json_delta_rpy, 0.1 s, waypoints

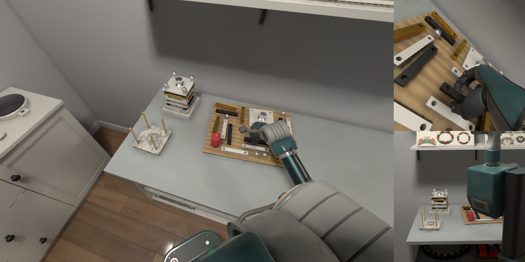R 378 -461 30, -1 0 -100, 82 -58 -1, 28, tips 15 25 124, 24 68 125, 7 68 125, -10 40 66, -21 39 60. Base. Head -26 54. Camera 117 -38 672, 53 -26 -81, -44 -90 0

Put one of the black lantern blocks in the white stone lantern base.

{"arm": {"position": {"x": 1.8, "y": -0.9, "z": -4.0}, "thumb": {"thumb_x": 0.1, "thumb_y": -0.3, "thumb_z": 0.0}, "index": {"index_x": 0.1, "index_y": 0.5, "index_z": 0.1}, "middle": {"middle_x": 0.0, "middle_y": -0.3, "middle_z": -0.1}, "ring": {"ring_x": -0.4, "ring_y": 0.2, "ring_z": -0.2}, "little": {"little_x": 0.3, "little_y": 0.0, "little_z": 0.3}}, "base": {"forward": 0.0, "left": 0.1, "turn_left": 0.0}, "head": {"pan": 0.2, "tilt": 0.0}}
